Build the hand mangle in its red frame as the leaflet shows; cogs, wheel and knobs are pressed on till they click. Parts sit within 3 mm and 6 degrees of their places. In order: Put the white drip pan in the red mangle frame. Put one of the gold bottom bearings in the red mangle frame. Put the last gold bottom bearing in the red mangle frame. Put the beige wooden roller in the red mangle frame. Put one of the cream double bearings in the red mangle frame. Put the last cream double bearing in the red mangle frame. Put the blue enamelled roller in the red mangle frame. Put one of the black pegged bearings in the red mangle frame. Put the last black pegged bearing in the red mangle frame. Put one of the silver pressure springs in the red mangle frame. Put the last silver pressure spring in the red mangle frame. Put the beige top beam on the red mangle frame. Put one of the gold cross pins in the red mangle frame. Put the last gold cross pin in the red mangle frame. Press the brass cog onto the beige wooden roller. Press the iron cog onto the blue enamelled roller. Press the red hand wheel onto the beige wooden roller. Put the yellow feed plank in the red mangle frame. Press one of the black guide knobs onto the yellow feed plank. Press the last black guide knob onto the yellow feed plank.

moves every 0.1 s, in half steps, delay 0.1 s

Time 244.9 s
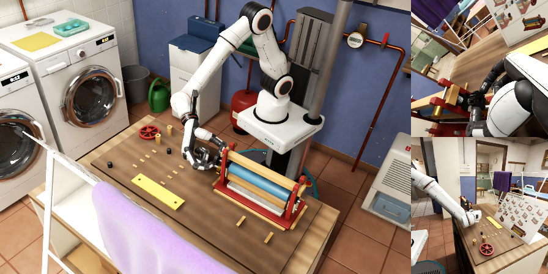C540 R514709460581527447442524422020t525538654i524594656m509564589r486561579l469559572e548619560

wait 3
R502496504
hold
R503496503499498502500
hold
R502498501500500500500
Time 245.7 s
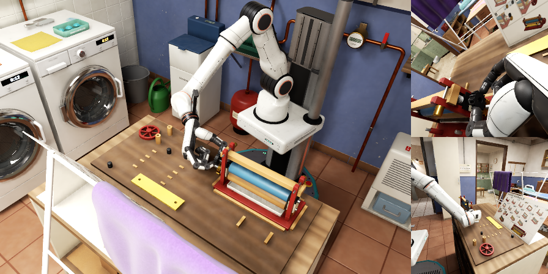C540 R514708460581527448442523422020t525538654i524594656m509564589r486561579l469559572e548619560

hold
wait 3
R503498500
R507498498
R507498498
R507498498
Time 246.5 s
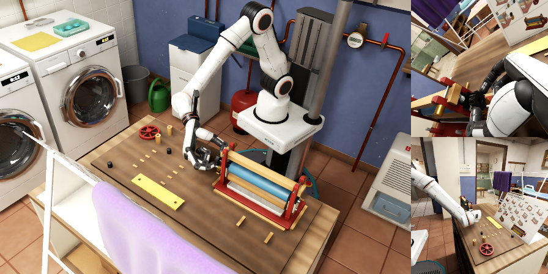C540 R515708460581527448442524422020t525538654i524594656m509564589r486561579l469559572e549619560

hold
hold
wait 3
R500498503
R496498505
R495498506
